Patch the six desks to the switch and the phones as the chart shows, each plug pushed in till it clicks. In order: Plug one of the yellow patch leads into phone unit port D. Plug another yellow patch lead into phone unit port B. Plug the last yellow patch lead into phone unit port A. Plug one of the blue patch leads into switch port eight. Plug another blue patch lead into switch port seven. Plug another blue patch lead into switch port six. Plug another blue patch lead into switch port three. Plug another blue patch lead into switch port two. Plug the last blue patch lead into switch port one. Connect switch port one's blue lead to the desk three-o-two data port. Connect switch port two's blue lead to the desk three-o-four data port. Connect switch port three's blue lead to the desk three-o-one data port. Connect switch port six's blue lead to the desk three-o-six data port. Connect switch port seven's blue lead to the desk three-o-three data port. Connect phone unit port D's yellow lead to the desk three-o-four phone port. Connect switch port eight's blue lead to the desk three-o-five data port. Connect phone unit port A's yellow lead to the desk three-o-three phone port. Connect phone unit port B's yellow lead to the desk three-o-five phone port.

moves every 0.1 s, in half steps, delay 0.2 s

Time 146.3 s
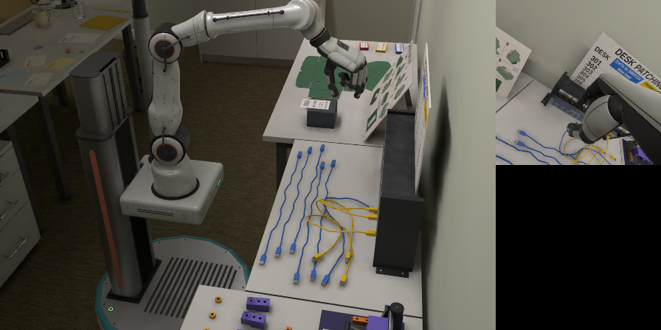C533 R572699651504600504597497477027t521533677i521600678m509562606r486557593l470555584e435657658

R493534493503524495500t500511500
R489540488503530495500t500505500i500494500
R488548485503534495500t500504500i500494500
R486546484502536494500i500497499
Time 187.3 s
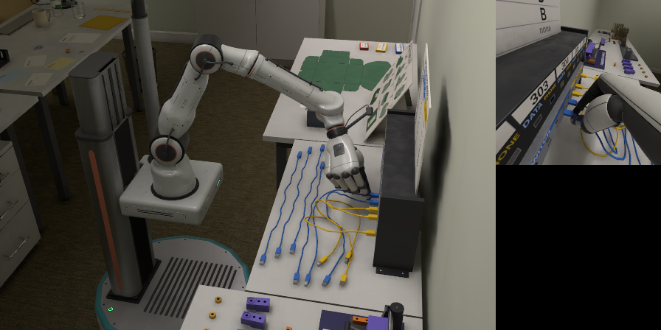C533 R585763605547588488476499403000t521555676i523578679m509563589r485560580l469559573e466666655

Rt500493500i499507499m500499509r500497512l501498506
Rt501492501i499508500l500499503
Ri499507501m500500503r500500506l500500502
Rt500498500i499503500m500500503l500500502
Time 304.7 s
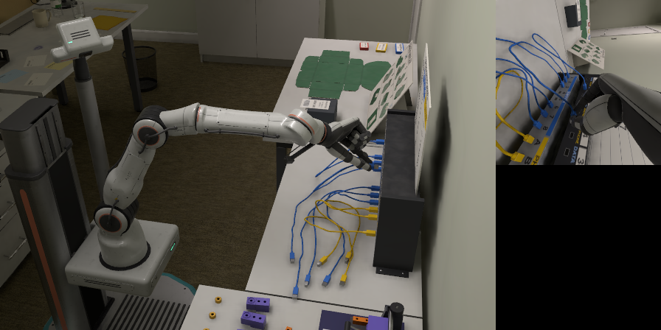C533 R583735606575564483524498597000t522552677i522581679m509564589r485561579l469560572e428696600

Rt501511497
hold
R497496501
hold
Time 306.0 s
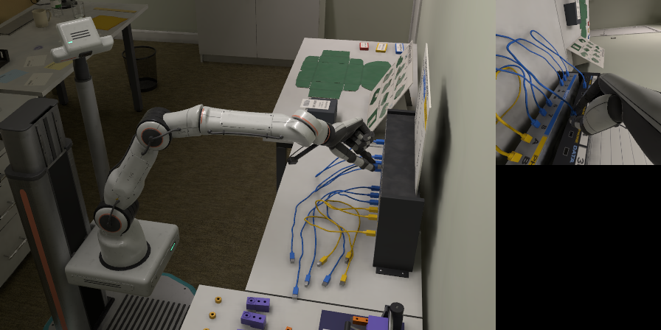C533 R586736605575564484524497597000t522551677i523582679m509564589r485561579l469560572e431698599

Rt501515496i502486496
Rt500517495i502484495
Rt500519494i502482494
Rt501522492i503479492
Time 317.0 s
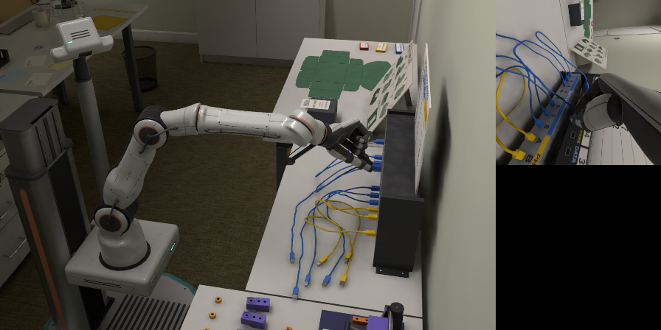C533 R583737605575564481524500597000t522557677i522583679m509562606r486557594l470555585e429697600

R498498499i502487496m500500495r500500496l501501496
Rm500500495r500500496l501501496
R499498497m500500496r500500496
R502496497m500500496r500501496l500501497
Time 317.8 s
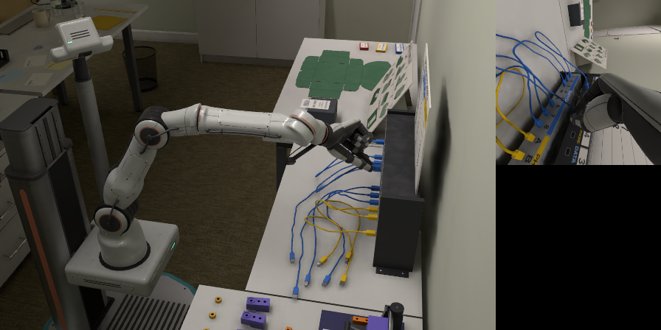C533 R584737605574564482524500597000t523556677i523579678m509562595r486558584l470558576e430697600

R515500491t500520493i503481493m500501497r499502498
R515500491t500521492i503480492m500501497
Rm500502498r499502499
Rr500502499
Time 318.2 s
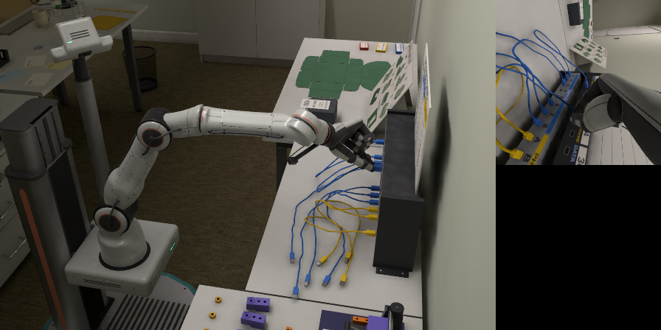C533 R585736605574564482524500597000t523556677i523578678m509563591r486559580l469559573e431698599

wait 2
R504502493
R499502494
R498502496t500514495i502487495m500500503r500499502l501499502
Rt499501498i500498498m500498510r500499505l501499505
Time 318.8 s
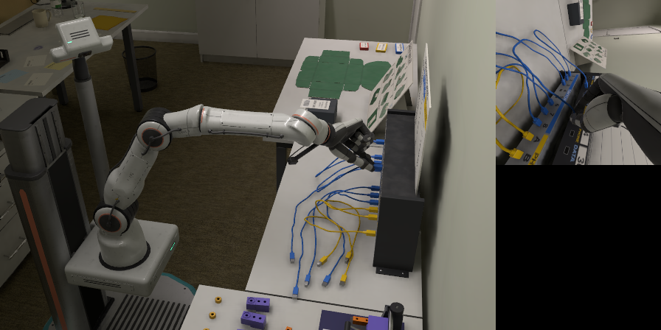C533 R585736605575564482524500597000t523557677i523578678m509564589r486561580l469559572e431698599

R500500496t499492500i499506500m500499510r500495510l502496509
Rt498491500i499506500m500498512r500497511l501497509
Rt499490501i499506501
Rt500496500r500500503
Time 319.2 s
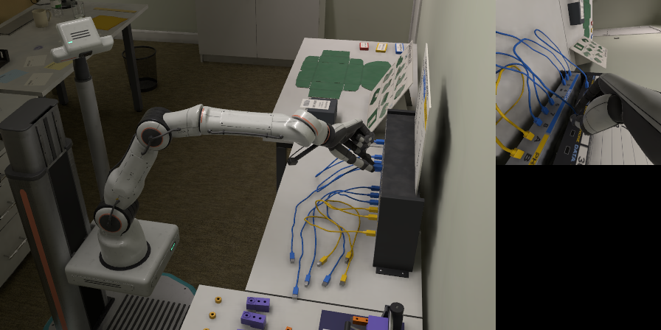C533 R585737605575564482524500597000t522553676i523582678m509563599r486557587l470556579e431698599

Ri500502500m499500502r500500502l500500502
Rt500501500i500499500
hold
Ri500499500
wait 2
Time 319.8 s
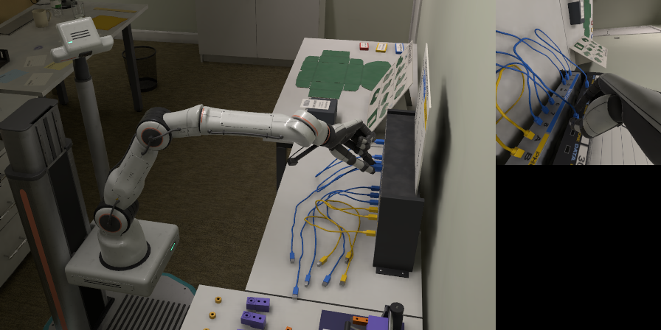C533 R585737604575564481524500597005t521547676i522585679m508562605r486557594l470555585e431698599

R485486502
R467472507t500497500i499503500
R440460512t500492500i499509500
R420460513500502500500t500487500i499514500
R405468511501512503500t500488500
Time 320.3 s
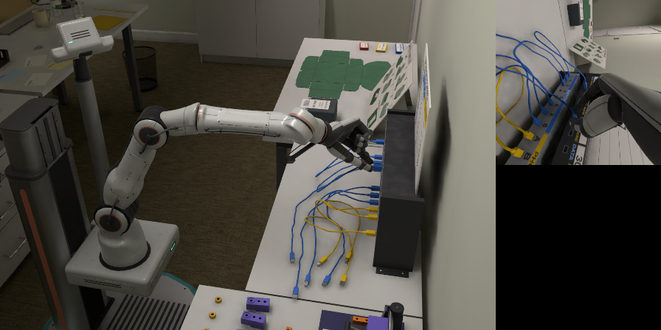C533 R582734605575564481524500597006t521547676i522586678m508562606r486557594l470555585e428696600

R397482506501520503500t500493500
R396492500499524502500
R393498496501528503500i500501500
R394500492501530503500
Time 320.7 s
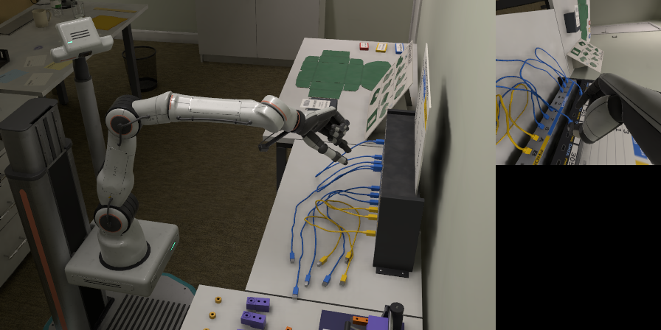C533 R563728607573563476531500595026t521534676i522599678m508562606r486557594l470555585e407688603

R397506487501532503500
R414512483501534503500
R430518477498536503500
R445526467498536503500
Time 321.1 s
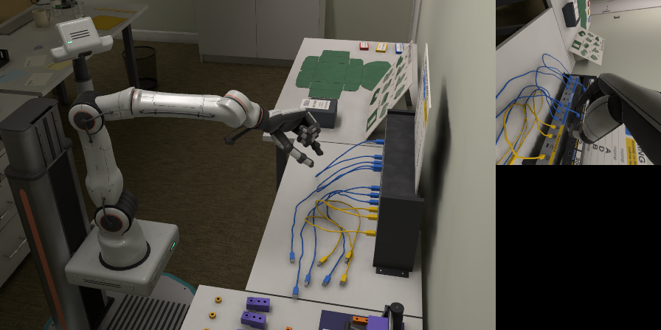C533 R540728605566564461551499586027t521533676i522599678m508562606r486557594l470555585e380687606

R458530462501536503500
R470534457501536503500
R480538454499536502500
R485540453497536501500
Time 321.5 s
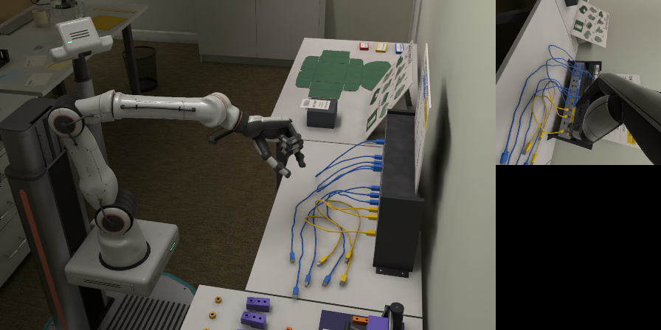C533 R527734598554564445572499570027t521533677i522599678m508562606r486557594l470555585e368689605

R486542451497538501500
R486542448499538502500
R486542448499538502500
R491548447497538501500
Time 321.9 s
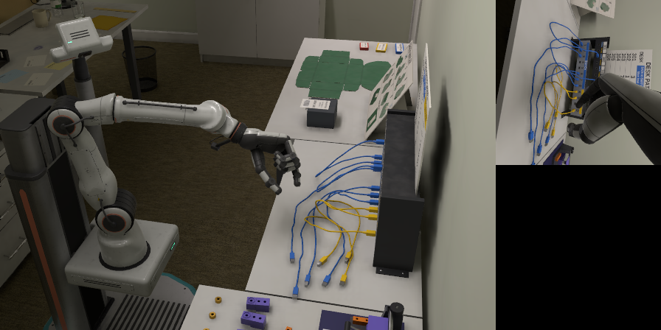C533 R522743587537565433588500548027t521533677i522599678m508562606r486557594l470555585e368689604

R497562446497538501500
R505578447497536501500
R514588452497532501500
R519582462498524499500
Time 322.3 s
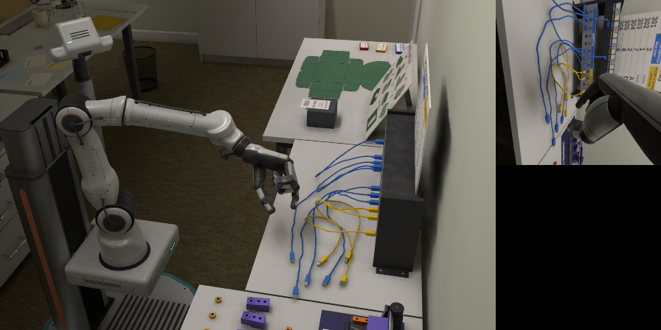C533 R519754576517565426597500523027t521533677i522599678m508562606r486557594l470555585e375688605

R517564473498514499500
R511534486498506499500
R503512495
R501502498498502499500
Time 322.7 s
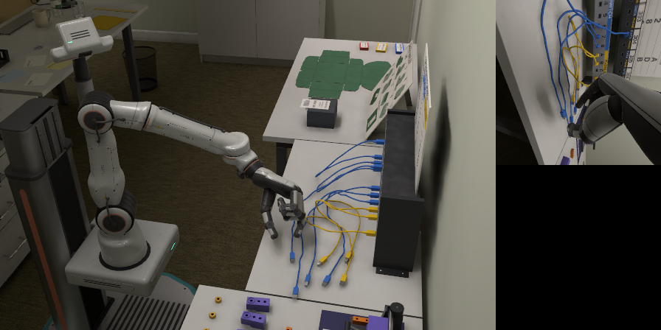C533 R521771568503565424600500505027t521533677i522599678m508562606r486557594l470555585e390687606

hold
hold
hold
hold
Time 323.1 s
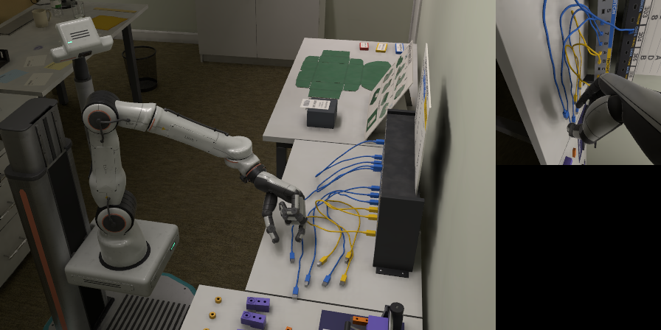C533 R522772567502564424600500503027t521533677i522599678m508562606r486557594l470555585e392687606

R503506499500502500500t500503500i499496500
R507512497500504500500t500509500i499490500
R510518495500506500500t500512500i500487500
R510518495500508500500t500511500i501487500
R510518495500506500500t500510500i501493499
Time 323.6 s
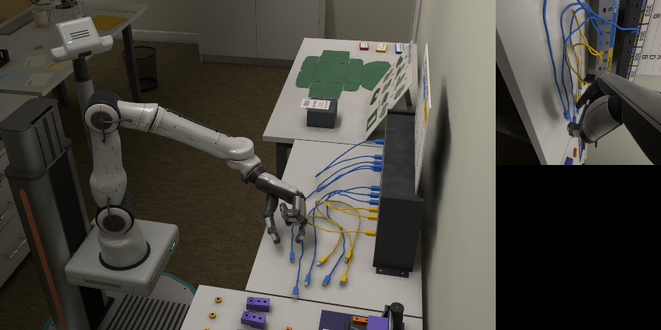C533 R523774567501564424600500502022t521536677i521596679m508562605r486557594l470555585e394687606

R509514496500504500500t500501500i500496499
R507508497498504499500t501506498i502490497m500500497r500501497l500501498
Rt500502500i500499500m501500500r499500500l501500500
R497506501t501506499i501496499m500500499r500500499l500500499
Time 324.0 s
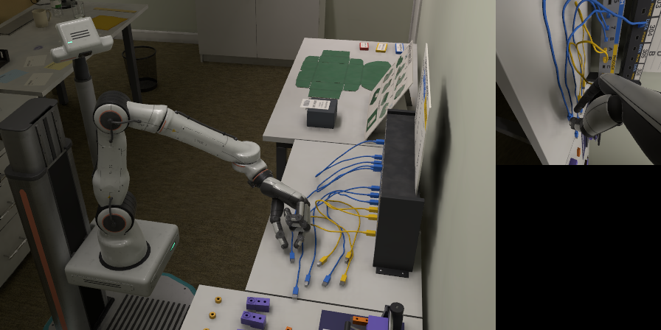C533 R525778566497565424600500497003t521548677i523583678m508562606r486557594l470555585e400687606

R496512500t501511497i501492497m500500496r500501496l500501497
R498514499t500499500i499502501m500500501r500500501l500500501
R501510498t500503499i500499500m500500499r499500500l501500500
R498508499t499494502i499508502m500500503r500499503l501499503
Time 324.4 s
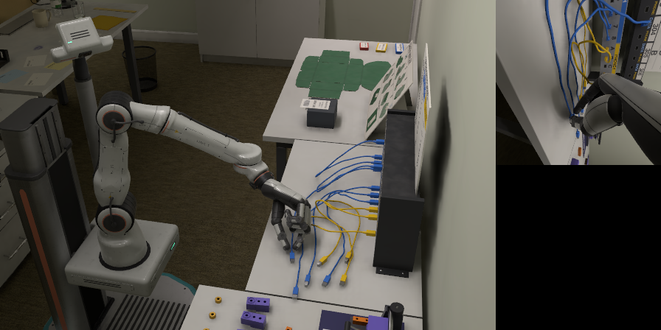C533 R525780566497564423600500496000t522554675i524577676m509562603r486557592l469556583e402688607

R498506499i499504501m500500502
Rl500500501
Ri499504502
hold
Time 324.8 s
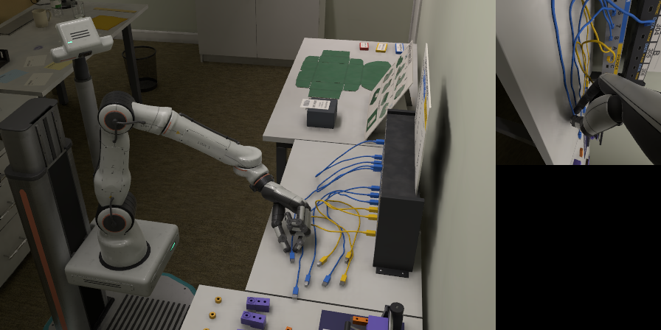C533 R525781566497564423600500496000t521552676i523580677m509562605r486557593l470555585e403688607

hold
R498498499502500501500t500498500i499505500
R498496499t500494500i499511500
R498496496t500494500
Ri499504500
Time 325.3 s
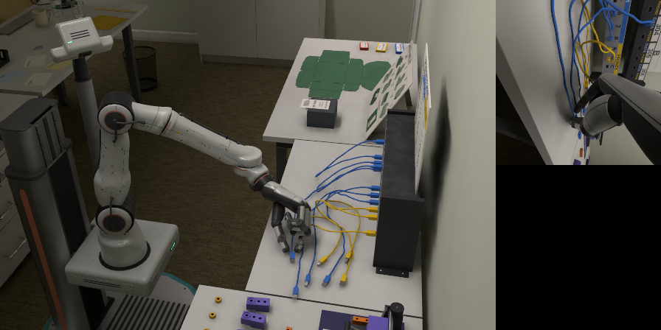C533 R525781566497564423600500496003t521549676i522584678m509562606r486557593l470555585e403688607

R498498496i500499500
R496498495
R498498489
R498500485
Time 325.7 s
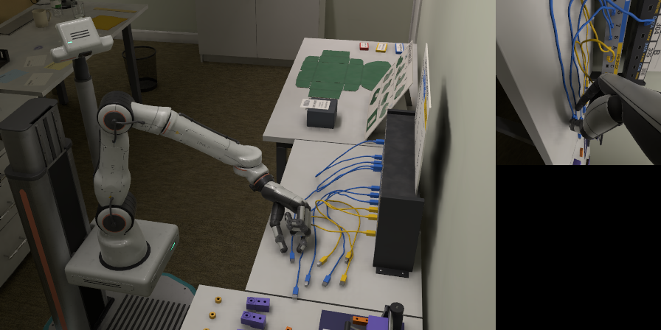C533 R525781565497564424600500496011t521544676i522590678m509562606r486557593l470555585e402688607

R497500482
R497498482
R498500489
R498502496
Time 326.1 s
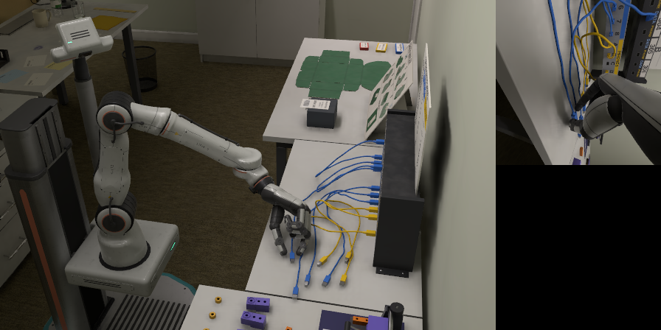C533 R525781562497564424600500496010t521544676i522590678m509562606r486557593l470555585e402688606

R498502499
R498504499
hold
hold
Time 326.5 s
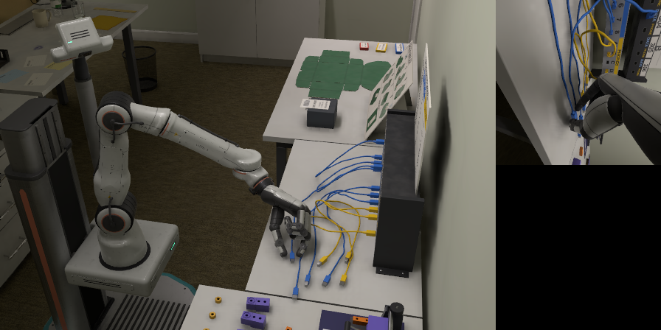C533 R525781561497564424600500496010t521544676i522589678m509562606r486557593l470555585e402688606

hold
R498500499t500502500i500496500
Rt500504500i500494500
Rt500504500i501494500
Rt500504500i501494500
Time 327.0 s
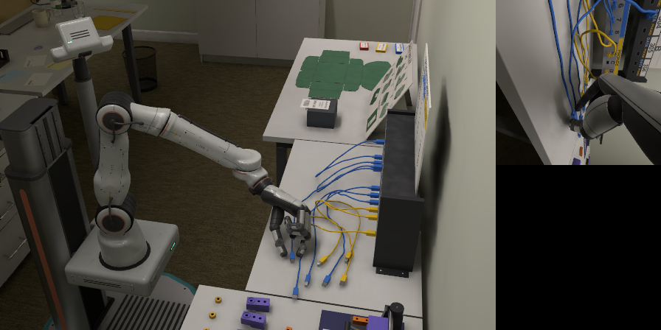C533 R525781561497564423600500496009t521545676i522588678m509562606r486557593l470555585e402688606

Rt500504500i501493499
Rt500504500i501493499
Rt500499500i500497499
Rt501507498i502491497m500500498r500501499l501500498
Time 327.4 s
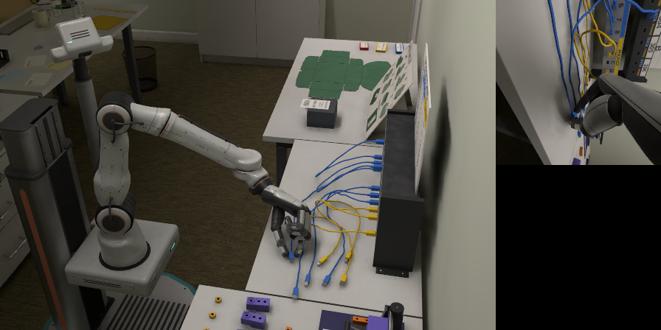C533 R525781561497564423600500496001t521549677i522582679m509562606r486557593l470555585e402688606

Rt502515495i503484494m500499495r500500496l501500496
Rt502521493i503480493r500500496
Ri503481493m500500495r500500496l501501496
Rm500500495r500500496l501501496
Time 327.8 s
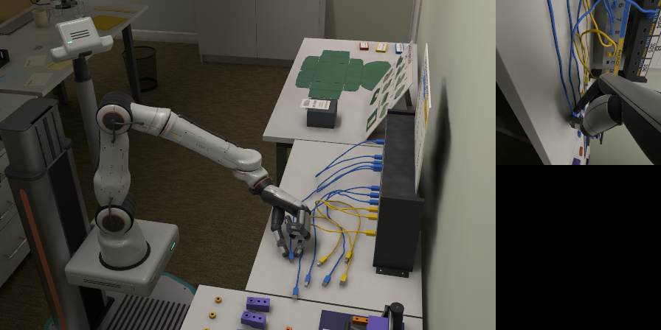C533 R525781561497564423600500496000t521550676i523580678m509561602r486557591l470556582e402688606

Rt502519494r500500496
Rm500500496r500501496l500501497
Rm500500496r500501496l500501497
R498498499
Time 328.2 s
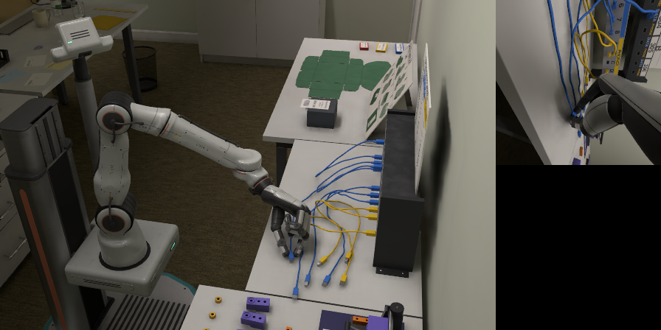C533 R525781561497564423600500496000t521551676i523580678m509561597r486557586l470557578e402688606

R498488499m500500496r499501496l500501497
R497476501t502516495i503484494m500501496
R491460514500494500500t502510497i502490497r499502498l500501498
R482454531500484500500t501508498i501492498m500501497r500502498l500501498
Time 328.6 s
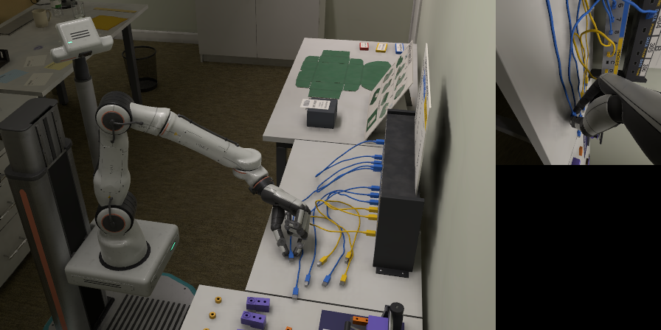C533 R525780561497564424600500496000t521551676i523580678m509562593r486558582l470558574e402688606

R469456556500474500500t501509497i501491497m500502498l500501499
R460464574502466501500r500502499
R461464584502464501500t501511497i502488496
R469464589503464499500t501514496i502487495
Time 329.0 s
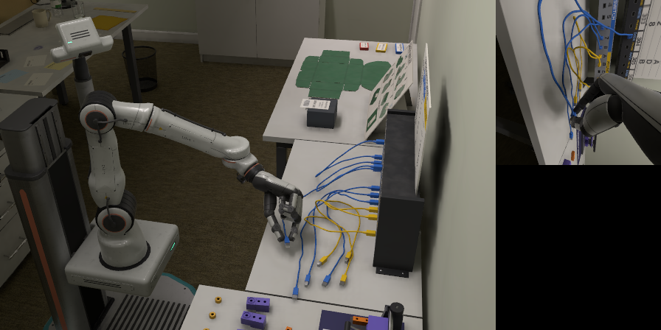C533 R521771570508564424599500510001t522550676i523580678m509564589r486560579l469559572e390687606

R482462595503464499500t502516495i503485494
R494462596502464501500t502518494i503483494
R505462596502466501500t502520493i503481493
R514460597503468502500
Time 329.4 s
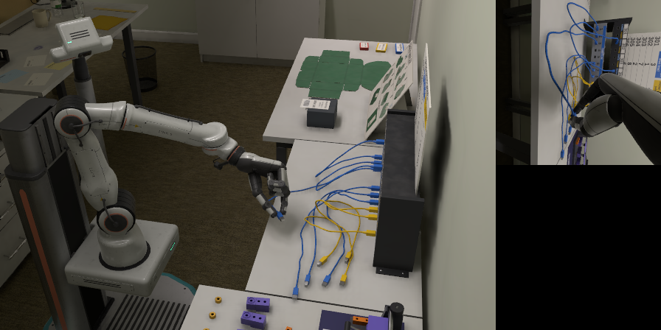C533 R516763590529564428593500537001t522550676i523580678m509565589r486561579l469560572e372688603

R522460597503470502500t502519494
R526460597502472501500
R527462595503472499500
R528460594503472499500
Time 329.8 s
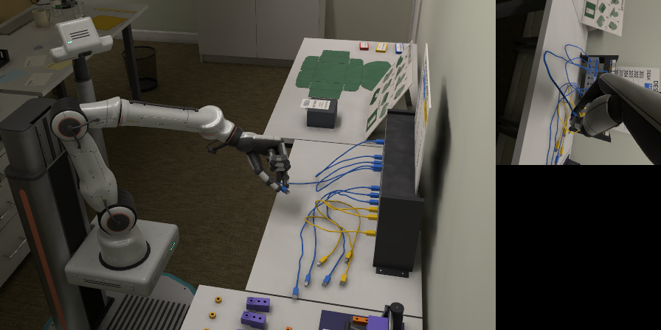C533 R520755612544564437582501558000t521551676i523580678m509565589r486561579l469560572e370689600

R528460594503470499500
R528460594503470499500
R530460595503470499500
R534460592503470499500
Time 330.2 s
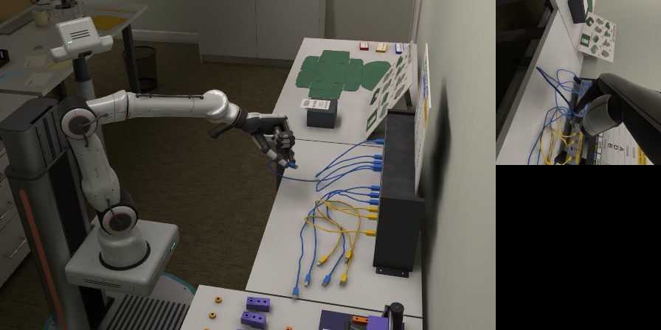C533 R527746633556564447568501573000t521551676i523580678m509565589r486561579l469560572e376688600

R545464586503470499500
R561468576503470499500
R576476563503472499500
R590482545503474499500
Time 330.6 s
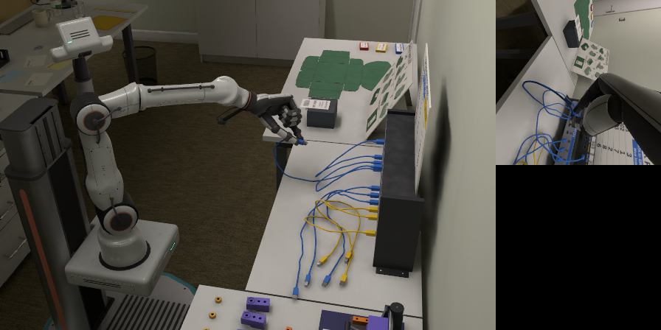C533 R536738653566564461551501586000t521551676i523580678m509565589r486561579l469560572e385687604

R602490527503478499500
R607496514504480498500
R609500503502482497500
R605500498502484497500
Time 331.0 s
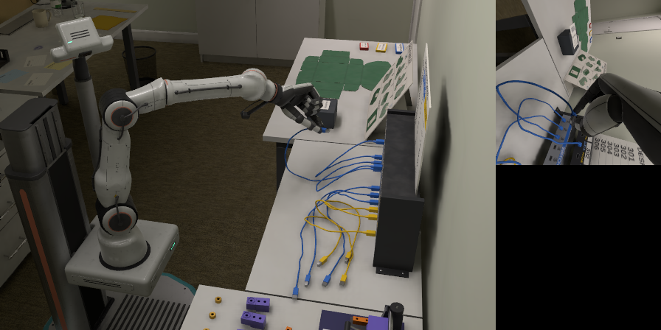C533 R556735663571565472536501593000t521551676i523580678m509565589r486561579l469560572e403688611

R587502498502486497500
R560502498502490497500
R530498498
hold
